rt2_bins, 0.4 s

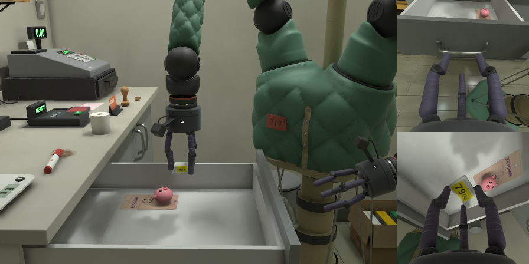R 497 -81 130, 0 1 -100, 71 -71 0, 52. L 308 187 80, 66 -66 -37, -48 -74 47, 56. Camera 1073 583 466, -66 -70 -28, -73 69 -1

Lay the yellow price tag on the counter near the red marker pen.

0 153 63 162 128 128 128 149 128 128 128 128 128 128 116
